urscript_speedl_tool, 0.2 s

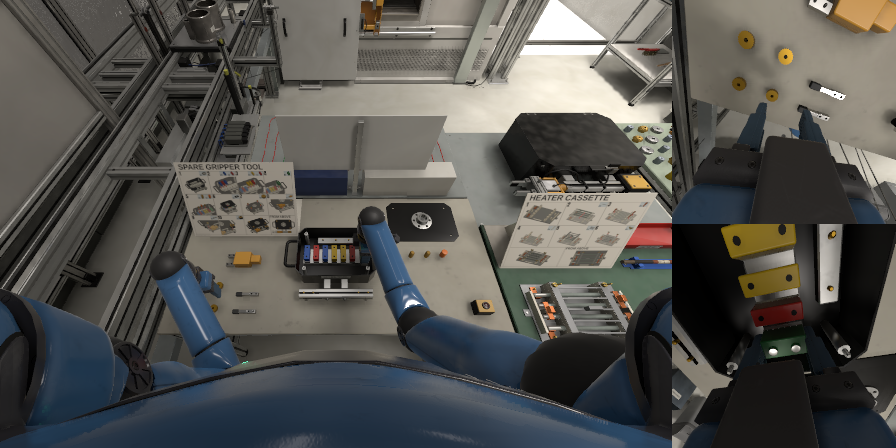R 102 843 408, 0 100 0, 0 0 100, 55. L -400 794 240, 0 100 0, 98 0 18, 48. Base. Head 0 58. Camera 908, 0 85 53, 100 0 0

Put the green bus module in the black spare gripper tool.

speedl(in_tool([0.000, 0.000, 0.006, 0.00, 0.00, 0.00]), a=5) # right
rq_move(141) # right
speedl(in_tool([0.000, 0.000, 0.000, 0.00, 0.00, 0.00]), a=5) # left
rq_move(125) # left
set_base([0.000, 0.000, 0.00])
set_head([0.00, 0.00])
